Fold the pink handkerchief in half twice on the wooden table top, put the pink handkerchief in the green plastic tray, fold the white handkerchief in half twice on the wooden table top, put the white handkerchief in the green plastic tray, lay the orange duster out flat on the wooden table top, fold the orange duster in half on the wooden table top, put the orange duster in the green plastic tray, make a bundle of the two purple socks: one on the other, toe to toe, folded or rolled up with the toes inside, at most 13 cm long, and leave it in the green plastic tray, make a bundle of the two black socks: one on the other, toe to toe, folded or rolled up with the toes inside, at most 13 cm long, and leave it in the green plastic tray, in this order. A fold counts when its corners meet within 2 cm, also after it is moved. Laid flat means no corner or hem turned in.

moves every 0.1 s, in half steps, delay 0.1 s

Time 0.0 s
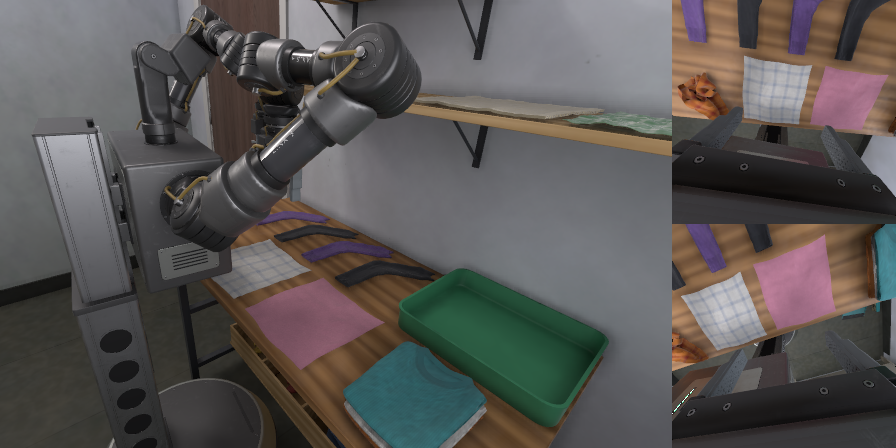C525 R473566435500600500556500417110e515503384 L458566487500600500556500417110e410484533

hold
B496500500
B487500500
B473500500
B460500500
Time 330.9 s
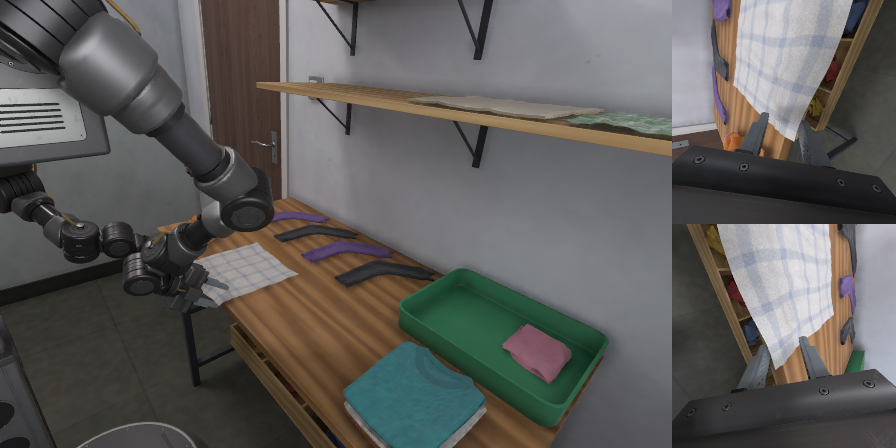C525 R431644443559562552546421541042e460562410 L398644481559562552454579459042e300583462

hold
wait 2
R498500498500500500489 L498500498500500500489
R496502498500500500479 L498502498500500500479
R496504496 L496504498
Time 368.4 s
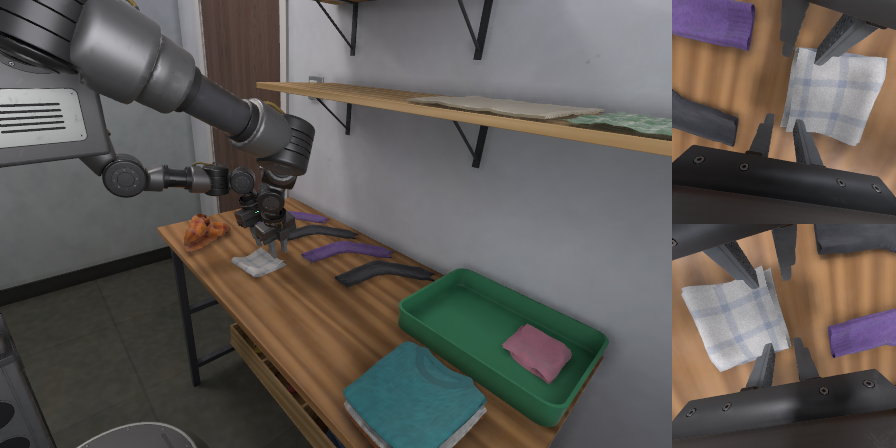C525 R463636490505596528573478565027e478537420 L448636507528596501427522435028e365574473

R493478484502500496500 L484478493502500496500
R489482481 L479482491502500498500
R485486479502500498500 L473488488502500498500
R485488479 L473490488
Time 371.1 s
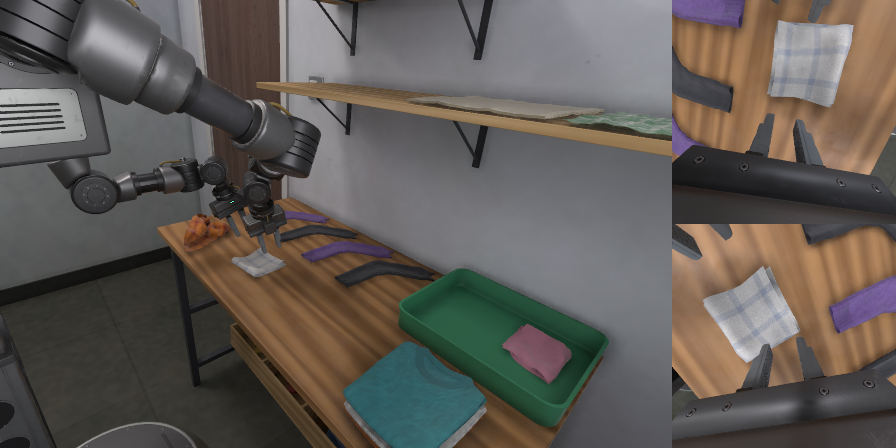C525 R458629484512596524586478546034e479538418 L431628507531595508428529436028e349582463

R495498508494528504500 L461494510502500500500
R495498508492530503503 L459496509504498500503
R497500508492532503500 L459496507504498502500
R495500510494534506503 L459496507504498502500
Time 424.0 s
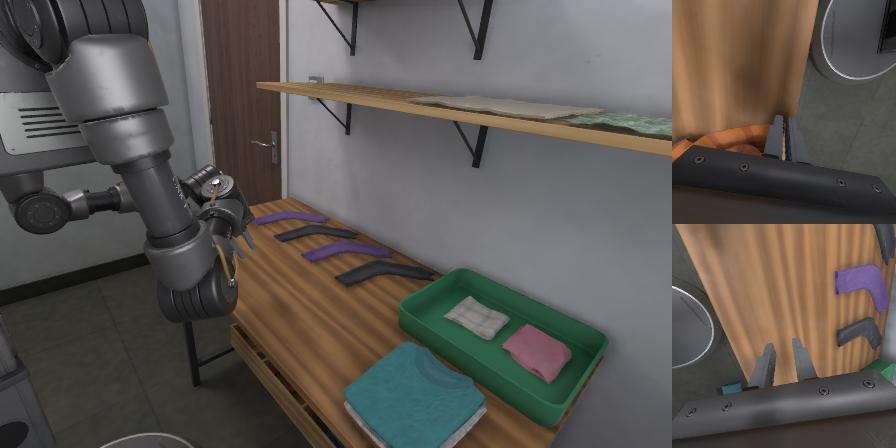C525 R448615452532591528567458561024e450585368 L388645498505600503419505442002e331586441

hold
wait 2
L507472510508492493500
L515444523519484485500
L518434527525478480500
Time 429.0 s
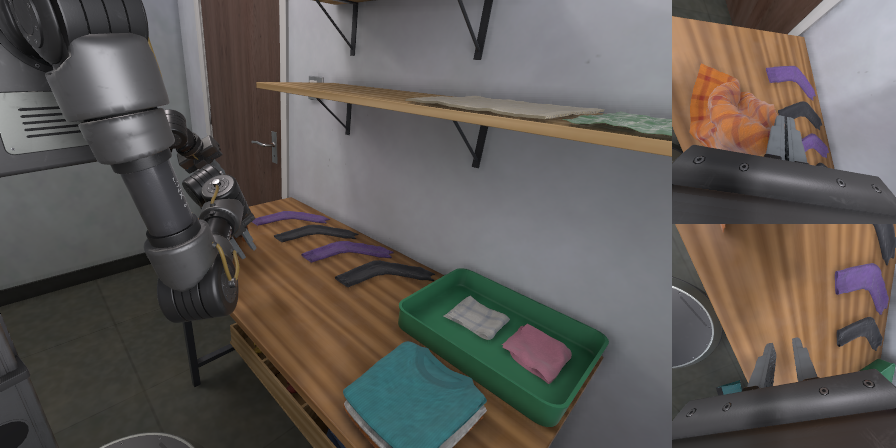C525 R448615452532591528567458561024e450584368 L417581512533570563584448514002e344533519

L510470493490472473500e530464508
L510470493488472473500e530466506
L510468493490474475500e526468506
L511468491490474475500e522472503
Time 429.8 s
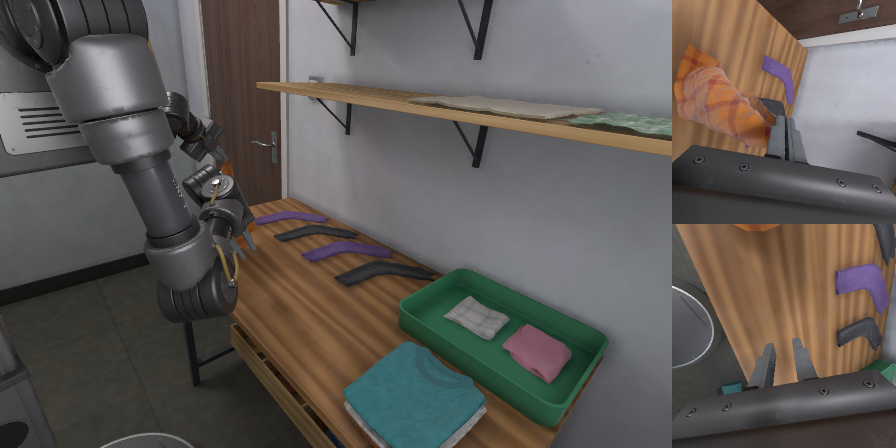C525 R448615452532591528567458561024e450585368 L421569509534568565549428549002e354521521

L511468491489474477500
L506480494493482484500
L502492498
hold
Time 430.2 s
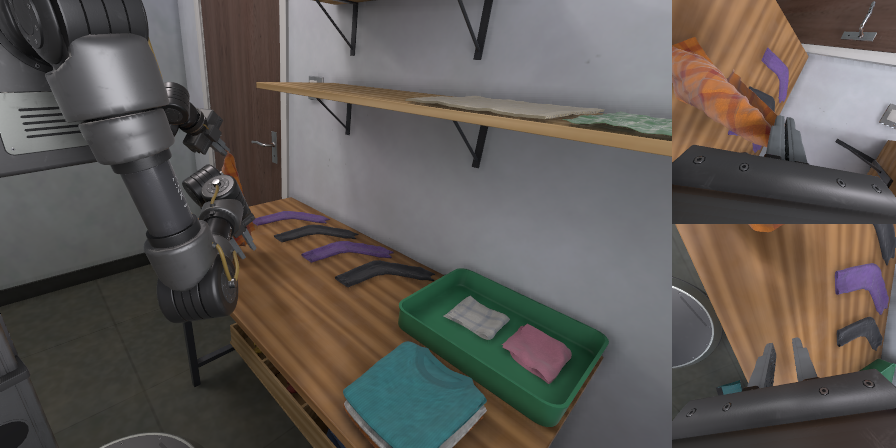C525 R448615452532591528567458561024e450584368 L423564507534567566531426560002e358516521

hold
hold
hold
hold
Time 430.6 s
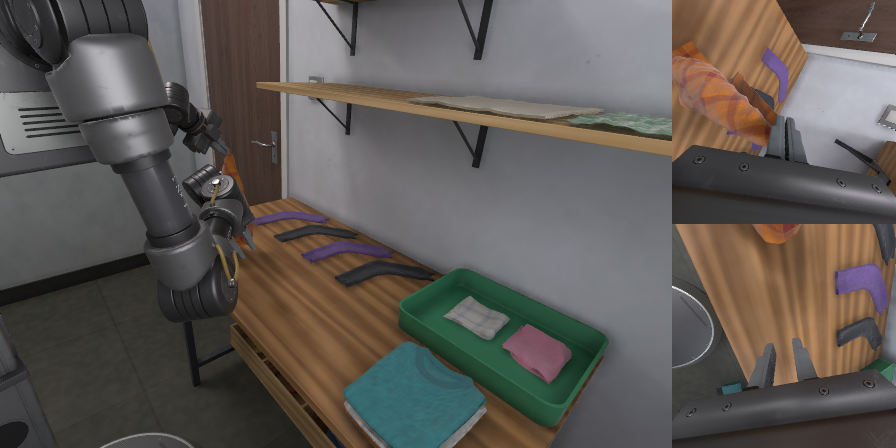C525 R448615452532591528567458561024e450584368 L423564507534567566531426560002e358516521

hold
B500500498
B500500489
B500500472
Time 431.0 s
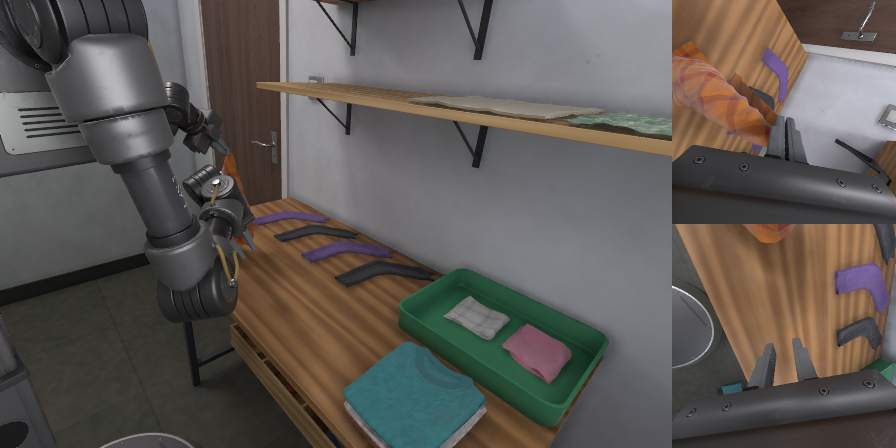C525 R449615452532591528568458560024e450584367 L423564507534567566531426560002e358516521

R502500498 L502500498 B500500455
B500500441
R504500496 L506500496 B500500433
B500500431
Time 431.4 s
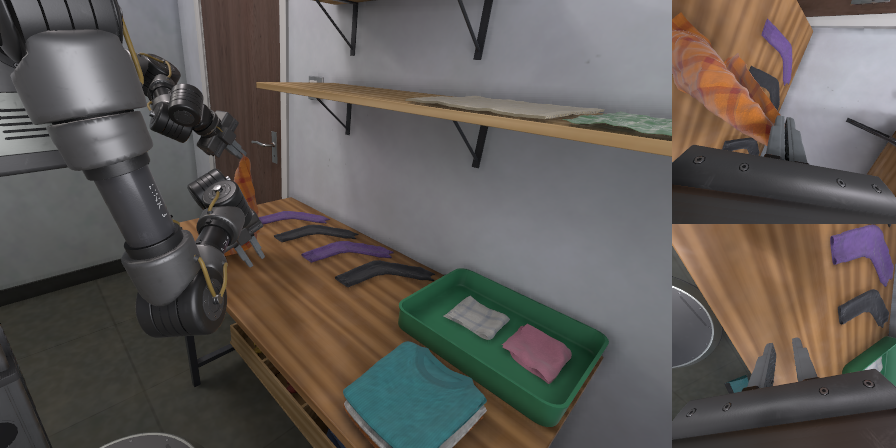C525 R457615440535591523575458551024e447584358 L440564498543567560539426555002e374516521

L500498498 B500500433
B500500441
B500500453
L498500502 B500500470
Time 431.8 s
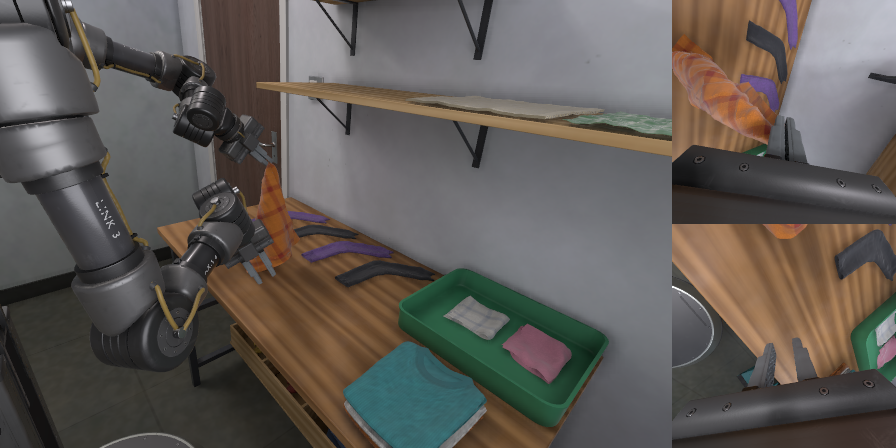C525 R466615422539591517583458536024e441584343 L460564482553567551548426547002e400516517

R498500502 B500500487
L496500504
hold
hold
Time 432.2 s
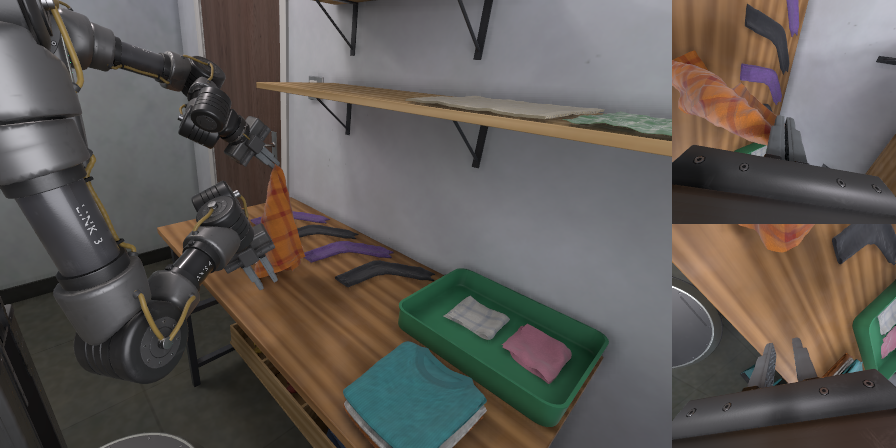C525 R467615418540591515584458533024e438584339 L463564479555567549550426545002e407516515

R500500500 L500500500
hold
hold
hold
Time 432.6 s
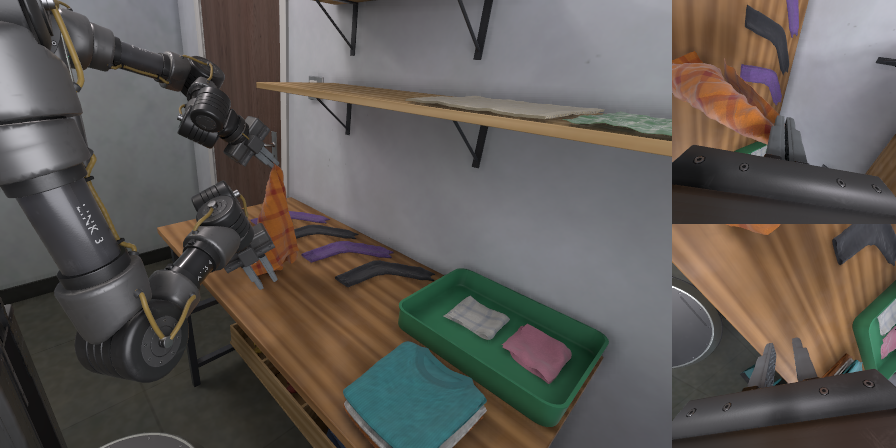C525 R467615418540591515584458533024e439584339 L463564479555567549550426545002e407516515

hold
hold
hold
hold
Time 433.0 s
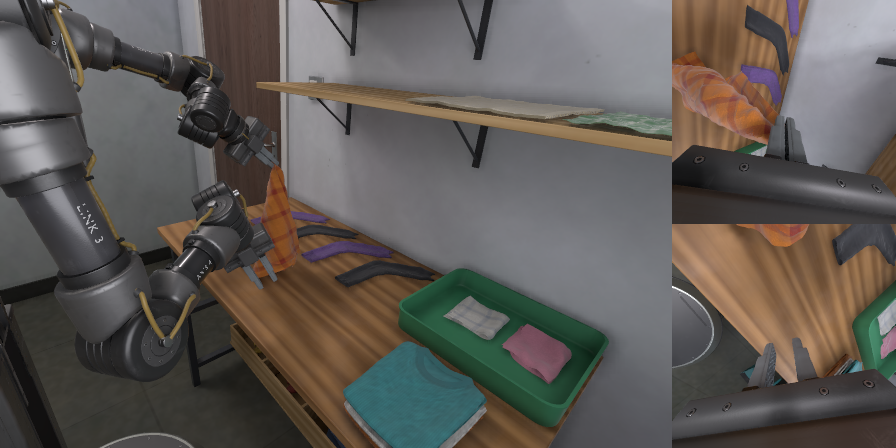C525 R467615419540591515584458533024e439584339 L463564479555567549550426545002e407516515

hold
hold
hold
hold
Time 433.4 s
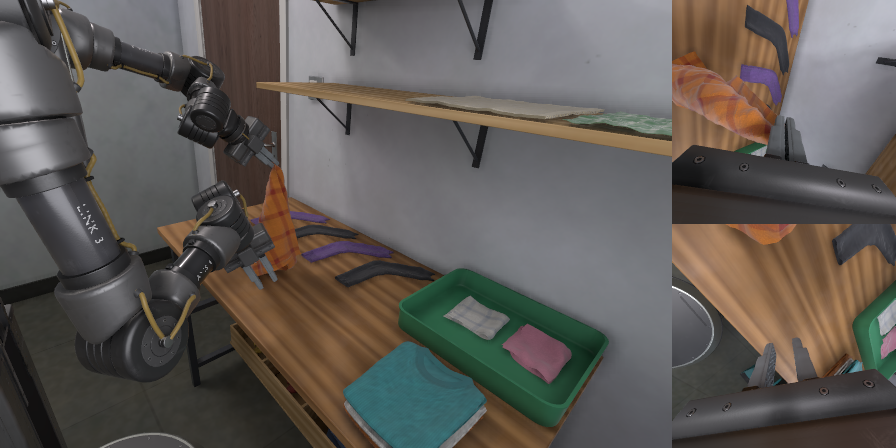C525 R467615419540591515584458533024e439584339 L463564479555567549550426545002e407516515

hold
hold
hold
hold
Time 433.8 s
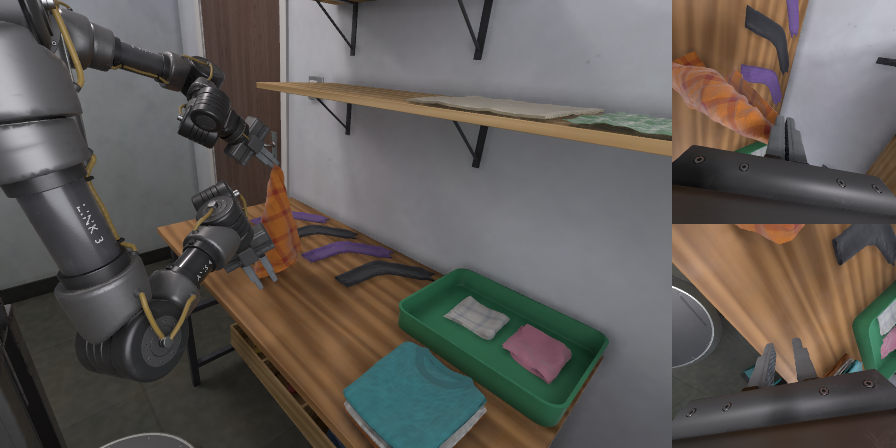C525 R467615419540591515584458533024e439584339 L463564479555567549550426545002e407516515

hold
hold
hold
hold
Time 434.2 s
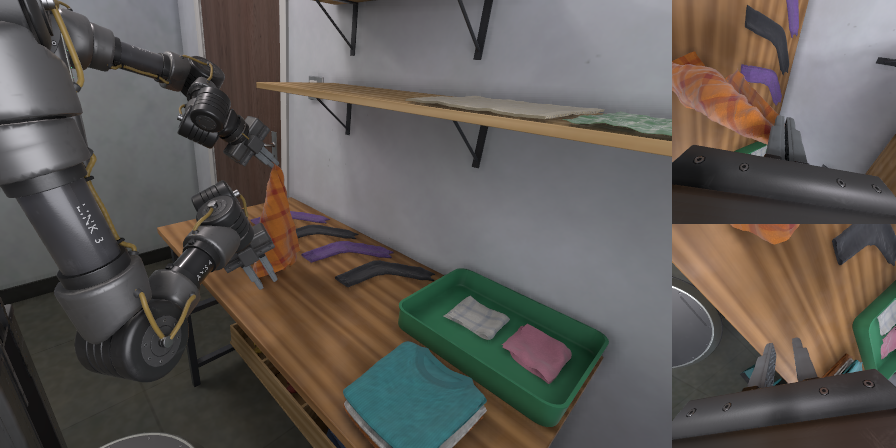C525 R467615419540591515584458533024e439584339 L463564479555567549550426545002e407516515

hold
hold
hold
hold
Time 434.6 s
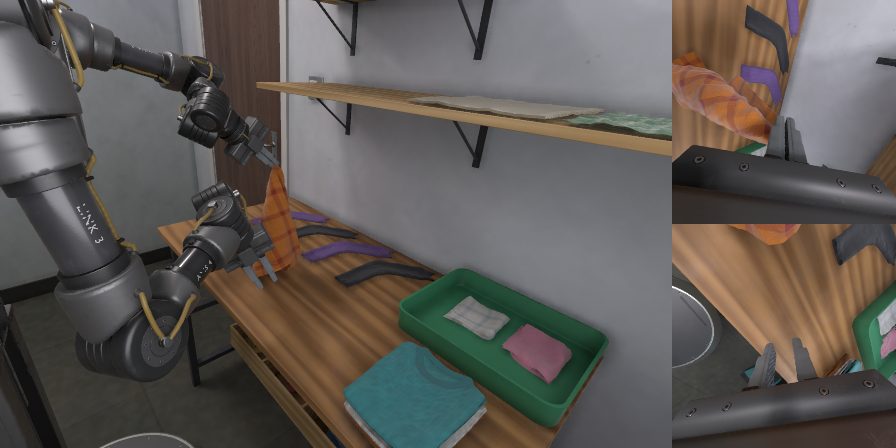C525 R467615419540591515584458533024e439584339 L463564479555567549550426545002e407516515

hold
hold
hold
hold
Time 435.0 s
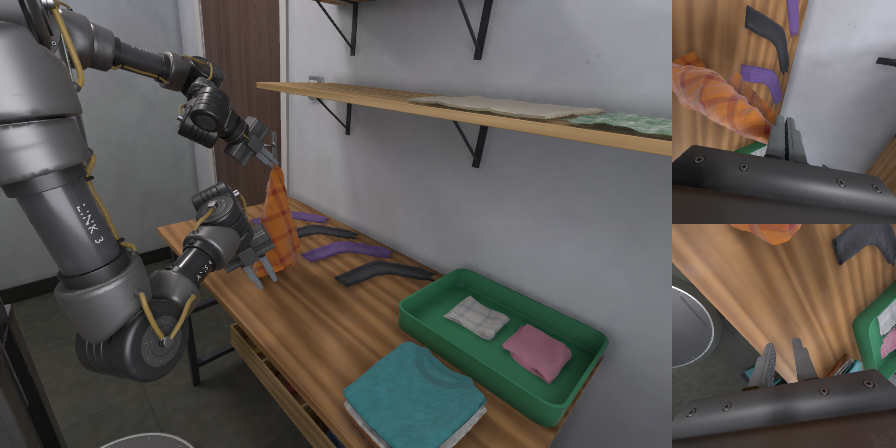C525 R467615419540591515584458533024e439584339 L463564479555567549550426545002e407516515

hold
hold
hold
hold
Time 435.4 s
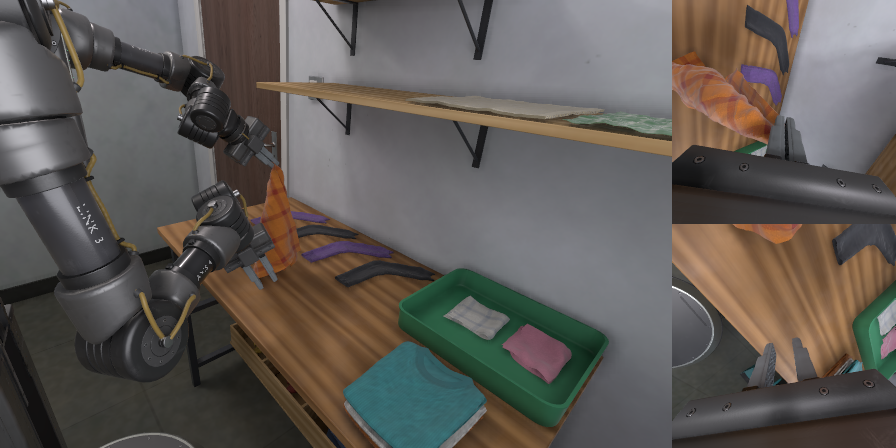C525 R467615419540591515584458533024e439584339 L463564479555567549550426545002e407516515

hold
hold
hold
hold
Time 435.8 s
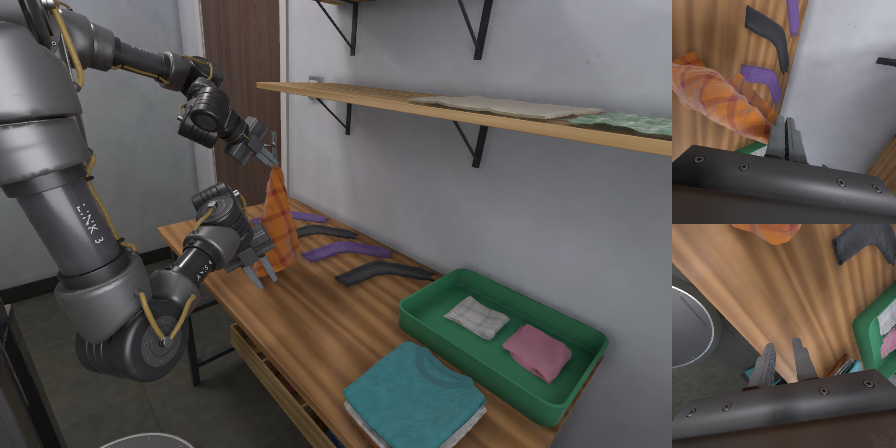C525 R467615419540591515584458533024e439584339 L463564479555567549550426545002e407516515

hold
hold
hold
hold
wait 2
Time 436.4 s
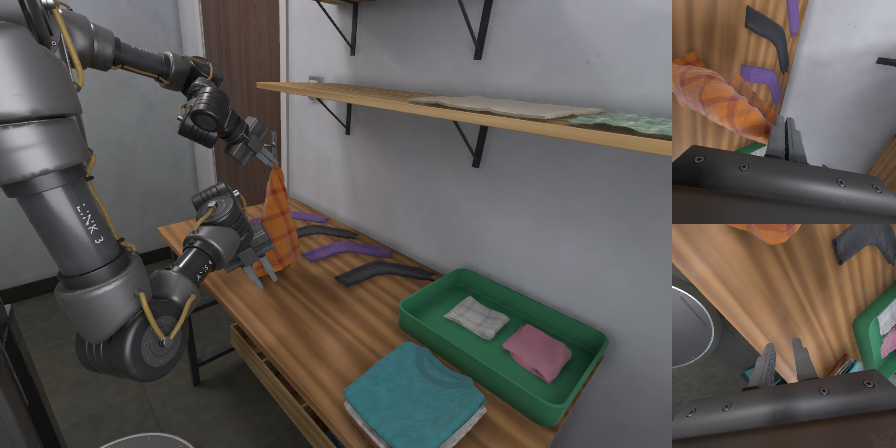C525 R467615419540591515584458533024e439584339 L463564479555567549550426545002e407516515

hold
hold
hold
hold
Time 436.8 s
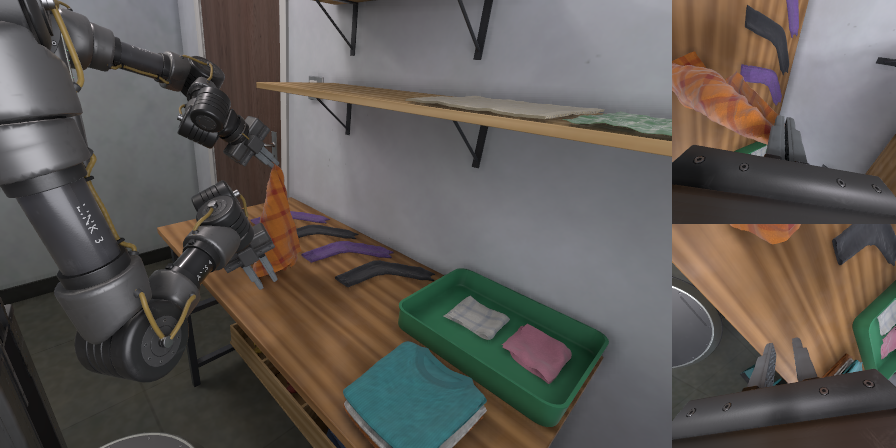C525 R467615419540591515584458533024e439584339 L463564479555567549550426545002e407516515

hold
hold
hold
L500498502504504502500
L502496504510508505500
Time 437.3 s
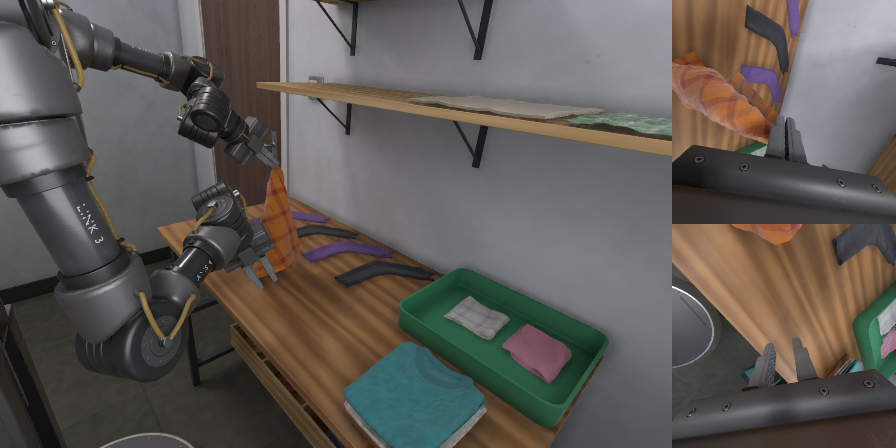C525 R467615419540591515584458533024e439584339 L463564479555567549550426545002e407516515

L504494506512510505500
L504492504512512505500
L502492504512512505500
L502494504514512505500
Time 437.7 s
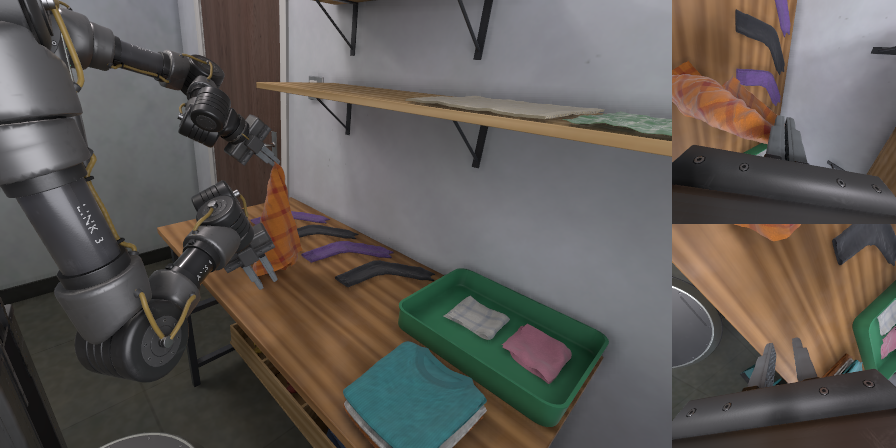C525 R467615419540591515584458533024e439584339 L464563480557565550556425535002e407515516

L504494506516512507500
L504494506516514507500
L504492504515516509500
L502492504517516509500
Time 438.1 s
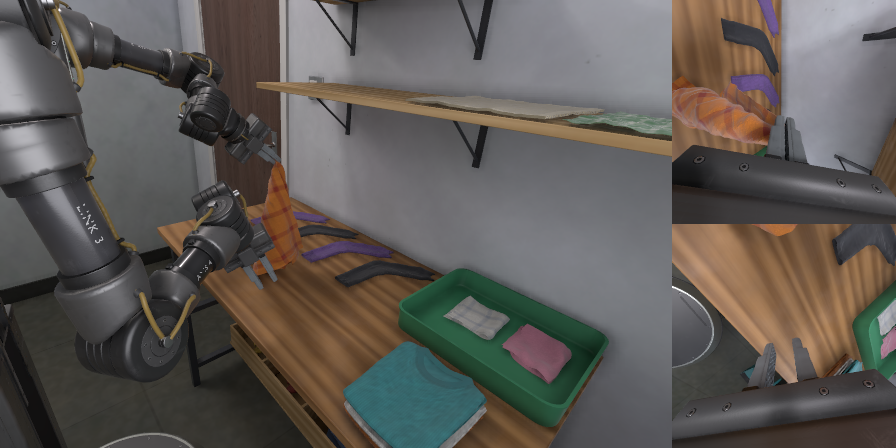C525 R467615419540591515584458533024e439584339 L464562482558562552562424522002e407514517

L502492504519516511500e504488500
L502492504519518511500e504484500
L504492502521518513500e502492500
L504492504521518513500e500492502
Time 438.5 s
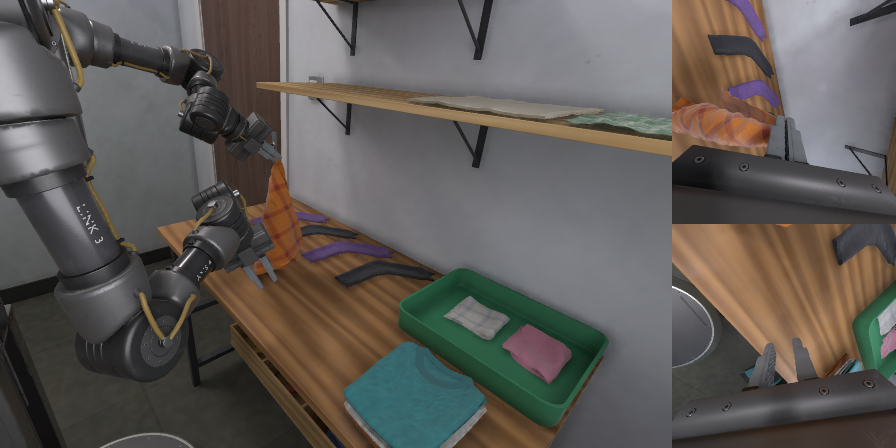C525 R467615419540591515584458533024e438585339 L465560482560560553569428504002e407512517

L502494504523520516500
L500496502525522516500
L500498500525522518500
L500498500525522520500
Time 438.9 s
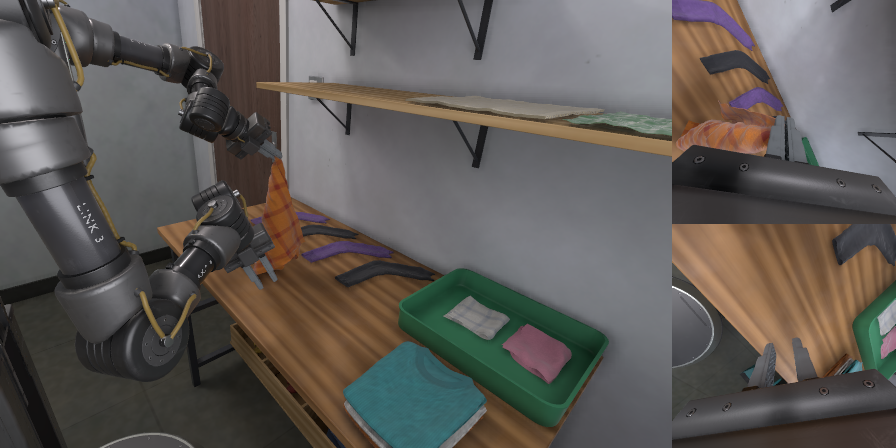C525 R467615419540591515584458533024e439584339 L465559483561558554575437483002e407510518

L500500500525524522500
L500500500525524522500
L500500500525524522500e500500500
L500498500525524522500
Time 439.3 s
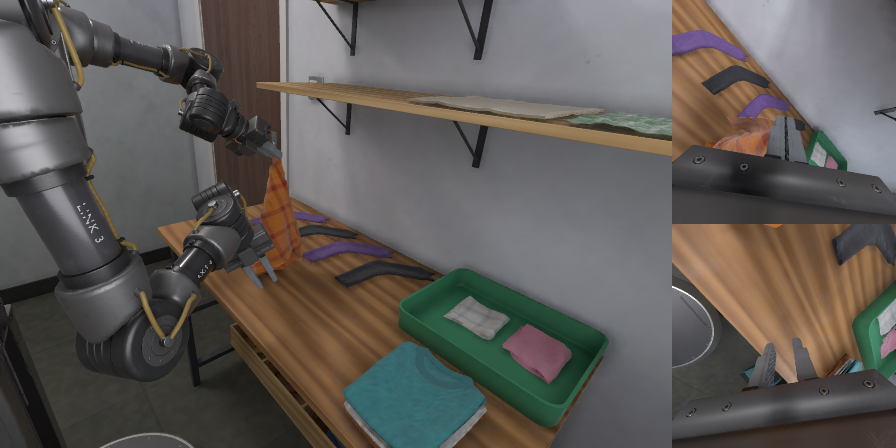C525 R467615419540591515584458533024e439584339 L465559483561558554579456458002e406511518

L500498500527524522500
L500500500525522522500
L500500500525522522500
L500500500525522522500
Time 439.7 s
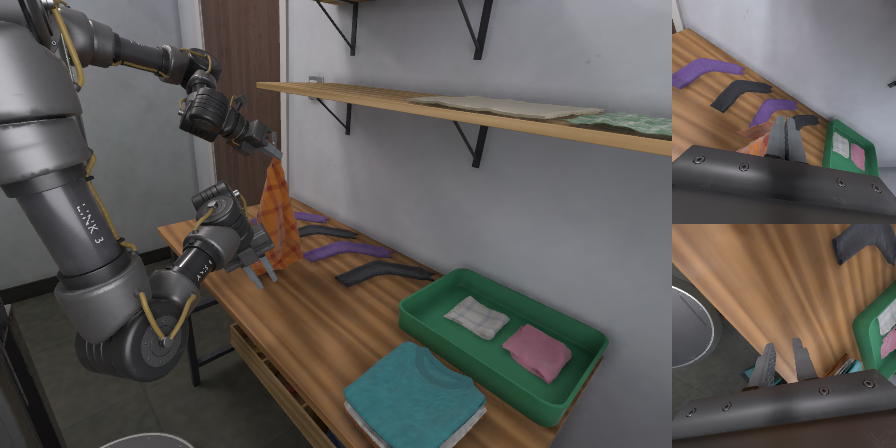C525 R467615419540591515584458533024e439584339 L465559483561557554576477439002e405512518

L498500500525522522500
L498500500523522519500e498500502
L500500500521520519500
L500500500521520517500
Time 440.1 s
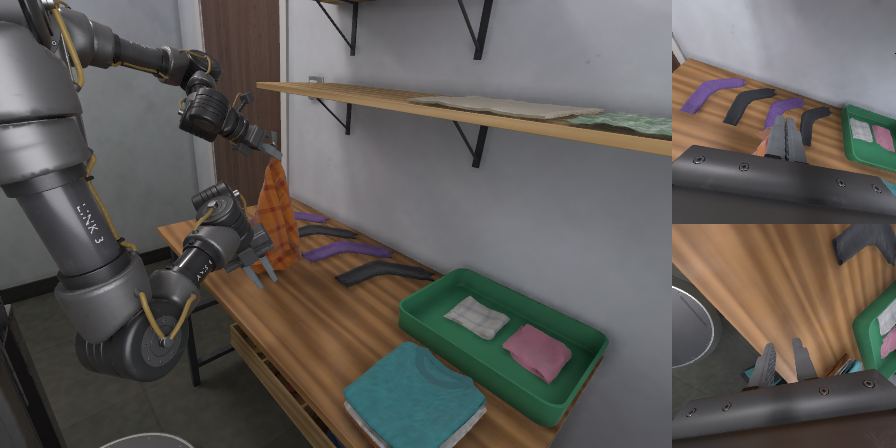C525 R467615419540591515584458533024e439584339 L465559483562557554568496427002e405512518

L500500500519518517500
L500498500519518515500
L500500500517516515500
L500500500517516515500e502498498
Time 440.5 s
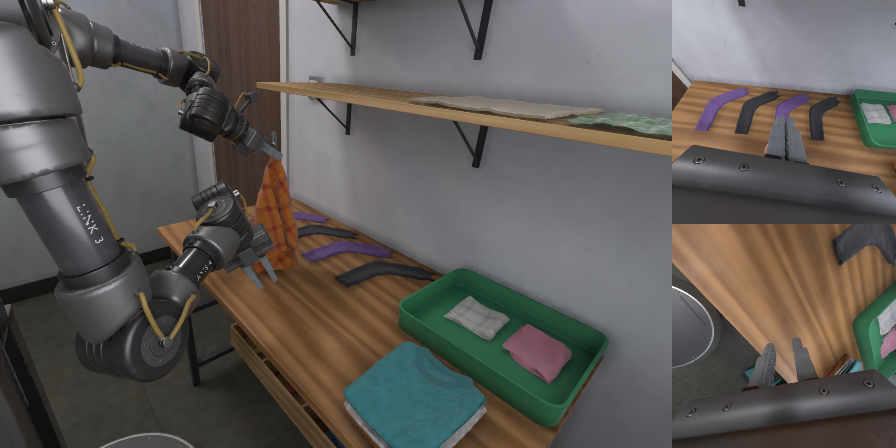C525 R467615419540591515584458533024e438585339 L465559483562557554558514420002e404513519

L500500500515514513500
L500498500515512513500
L500500498513512511500
L500500498511512511500
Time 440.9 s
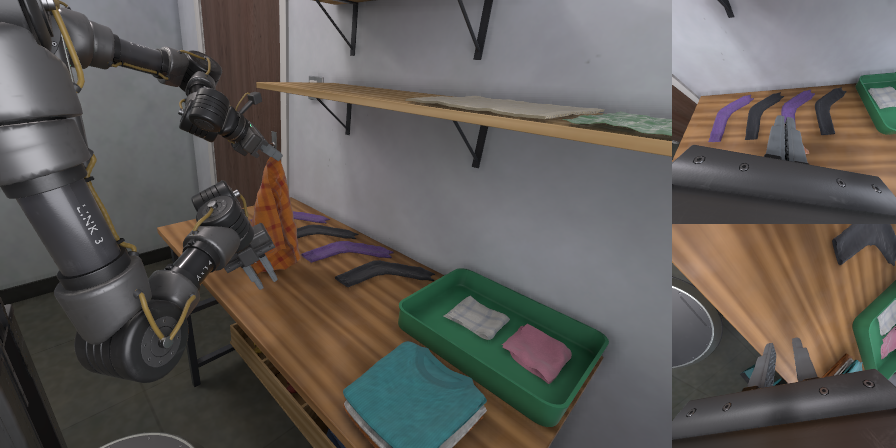C525 R467615419540591515584458533024e438585339 L465559483561557555548527417002e405513519

L500500500511510511500
L498500500511510511500
L500500500509510509500
L500500500510508507500
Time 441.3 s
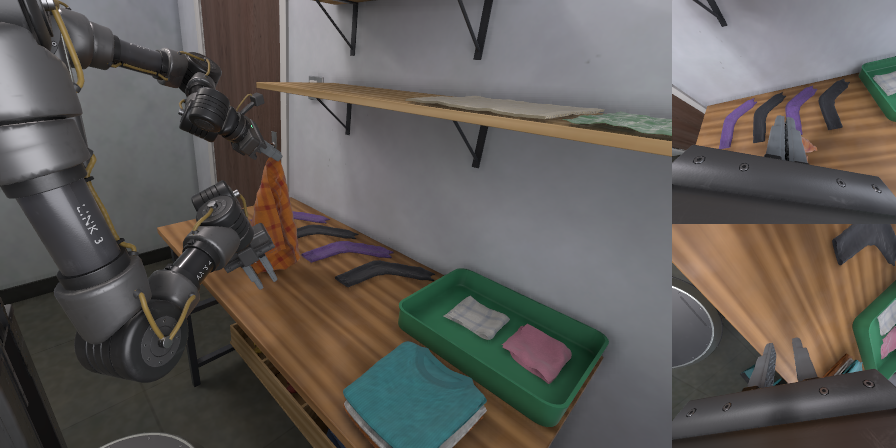C525 R467615419540591515584458533024e438585339 L465559483561557554540537416002e404514519

L500498500506506504500
hold
hold
hold
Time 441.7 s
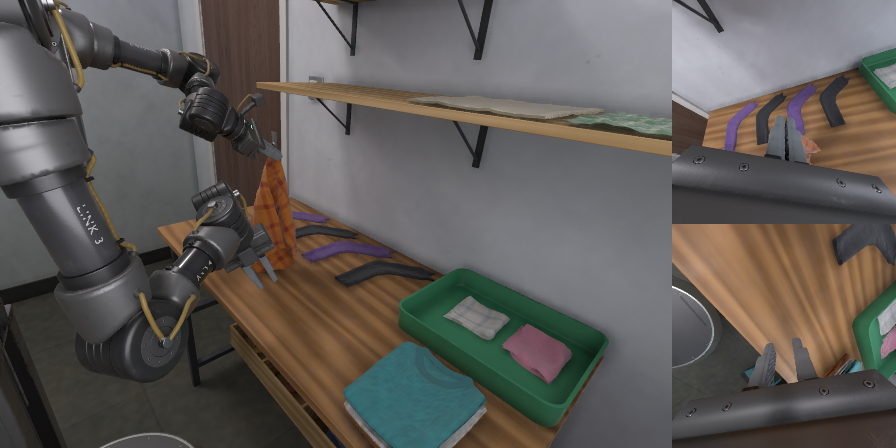C525 R467615419540591515584458533024e438585339 L465559483562557554536541416002e404514519

hold
L500500500
hold
hold
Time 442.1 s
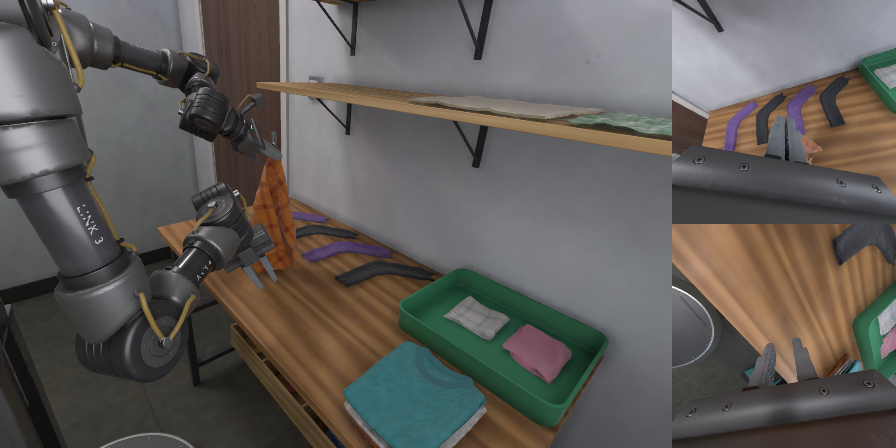C525 R467615419540591515584458533024e438585339 L465559483562557554536541416002e404514519

hold
hold
hold
hold
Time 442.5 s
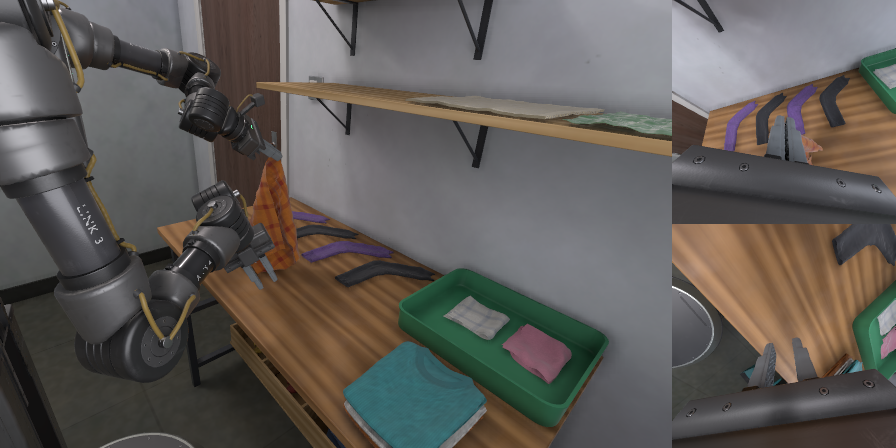C525 R467615419540591515584458533024e438585339 L465559483562557554536541416002e404514519

hold
hold
hold
hold
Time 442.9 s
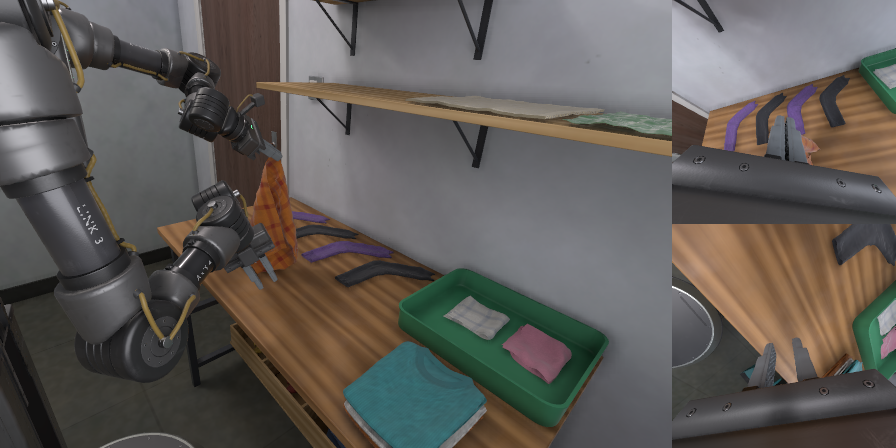C525 R467615419540591515584458533024e438585339 L465559483562557554536541416002e404514519

R499506508504498502504 L500500500502504502500
R499512516510498505508 L502498500504510502500
R499514522514498507500 L502498498504514502500
R496514524515496509506 L504496498504514502500
R496516526515496509500 L504498500504516502500
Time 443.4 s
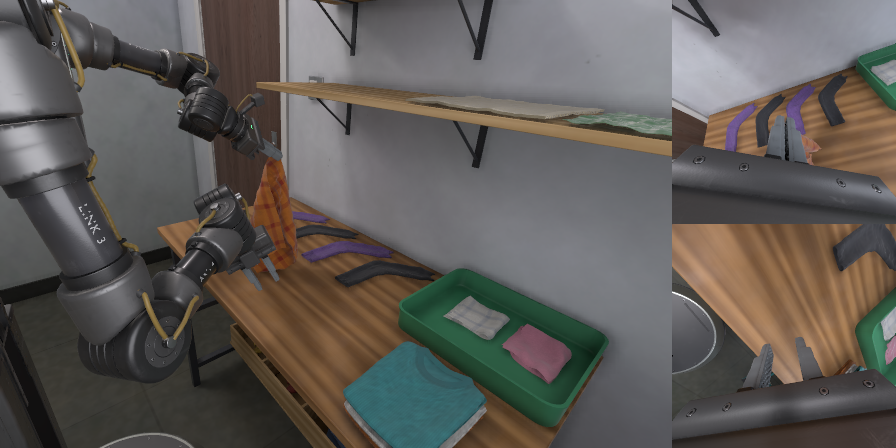C525 R467617422536591522585458531038e440584338 L465559483564557551530543415002e402515521

R496518526517496509508 L504496500504518502500e481506511
R498518526519494511500 L504496498504520502500
R498516528521494511504 L506496498504522502500
R498516528523494514500 L506498498506524504500
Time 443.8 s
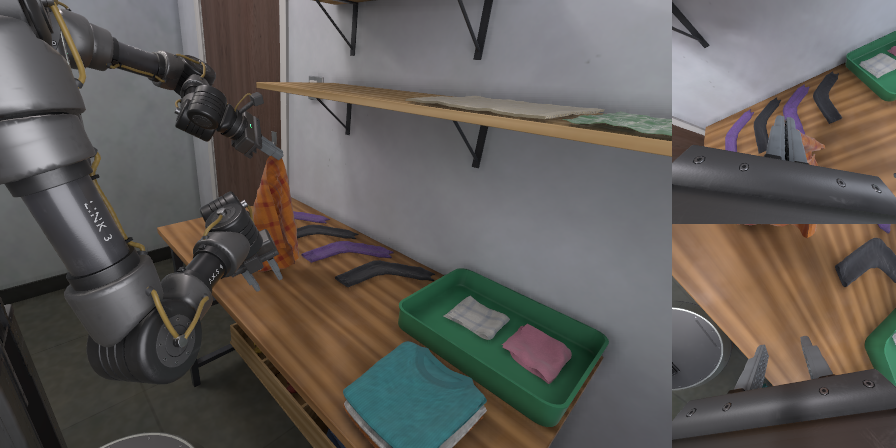C525 R466620427530590532587460529046e445583336 L466558483569557545520545413002e399516522

R498514528525494516500 L506496498508526505500
R496514528527494518500 L508494497508528503500
R496512526527494520500 L510492497508530503500
R499508522527494520500 L510494497508530503500e455626451
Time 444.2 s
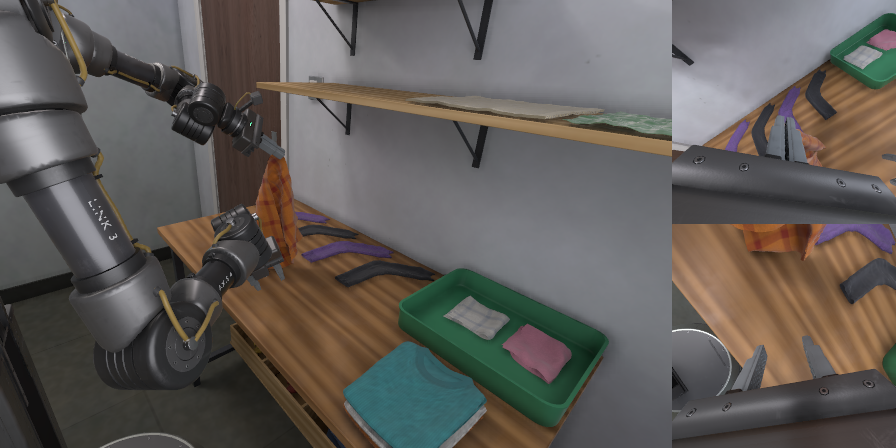C525 R466624432519586548590465527050e449581332 L468557482574558535503549413002e391527523

R499506516527494520500 L508496499510528501500e461636425
R503504508525494520500 L504500504516524503500e468606432
R506498504525494522500 L502502504524522506500e477562454
R508494505527494522500 L502500502530522508500e484534475
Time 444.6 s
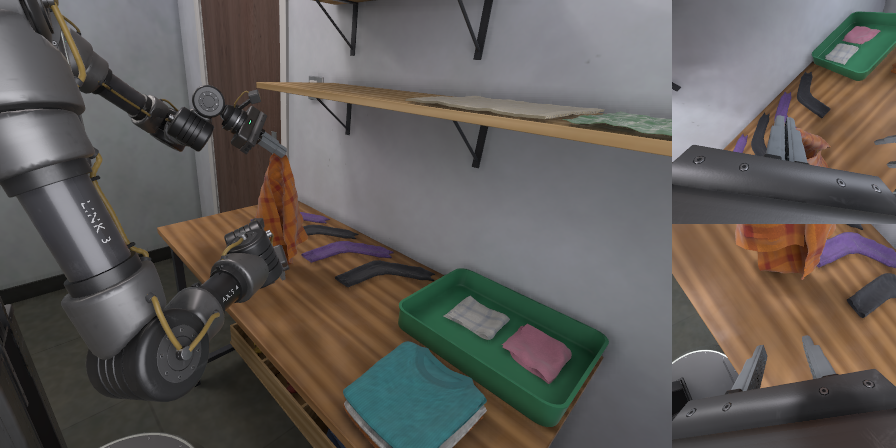C525 R466625436504576565593474525050e450580327 L469556482578558523483556419002e383554509

R506492502527496522500 L500500500528520508500e483528481
R506490498525496522500 L500500500526520508500e483526481
R506488496523494521500 L500500498526518506500e485528479
R506488492519494519500 L500500498524518506500e485526477
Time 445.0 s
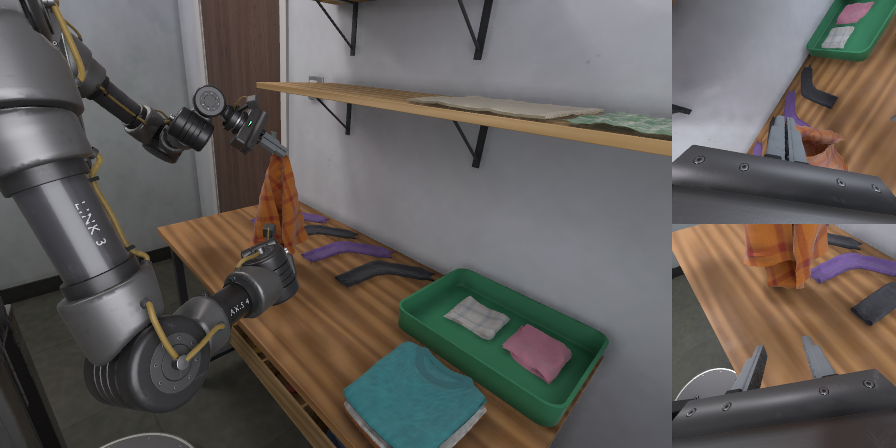C525 R467624436492565576596483524050e451579324 L469556483578558523470568432002e380558506

R509486491517496517500 L500500500522516505500e487518483
R509484489517496515500 L500500500520514505500
R509484487515496513500 L500500500518512505500
R511484487513496513500 L500498500516510505500
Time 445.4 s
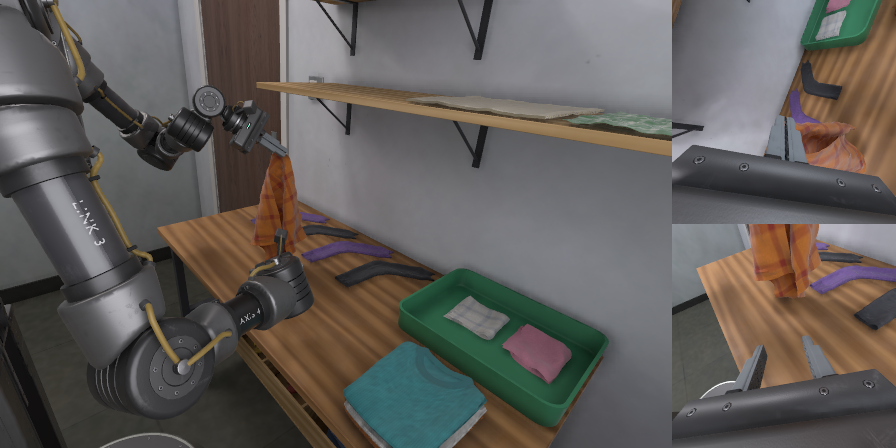C525 R469621435482553583596492526050e453578322 L469557482579557523461576448002e378562502

R513484485511498513500 L498498500514510505500
R511484487511498511500 L498500500512510505500
R509486487509498509500 L500502498512510503500
R505490488508498506500 L500500500
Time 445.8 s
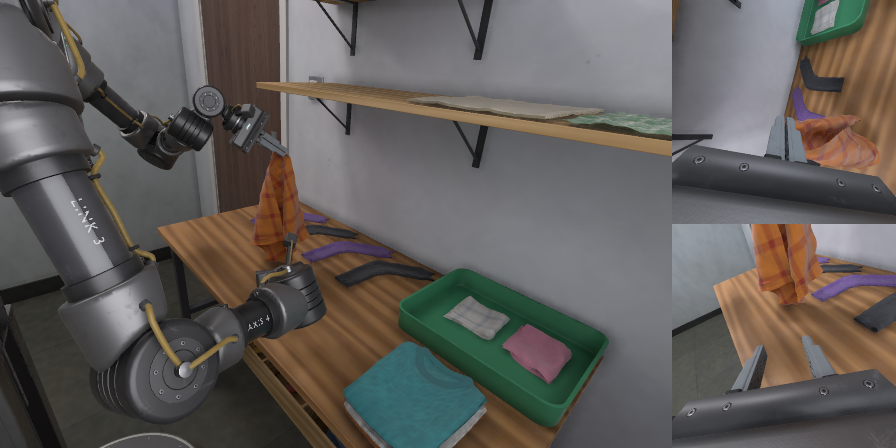C525 R471618432476544587596498527050e456577320 L469556483578558523455579458002e378562503

R502494494 L500498500504502500500
hold
hold
hold
